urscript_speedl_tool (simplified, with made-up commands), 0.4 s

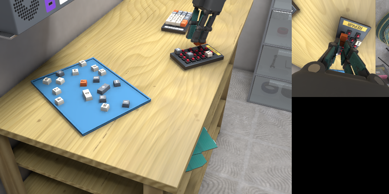R 165 470 932, -24 96 -12, 45 0 -90, 15. Camera 539, 1 61 79, 100 -1 0

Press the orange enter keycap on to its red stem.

speedl(in_tool([0.012, -0.002, 0.005, 0.00, 0.00, 0.00]), a=5)
rq_move(242)
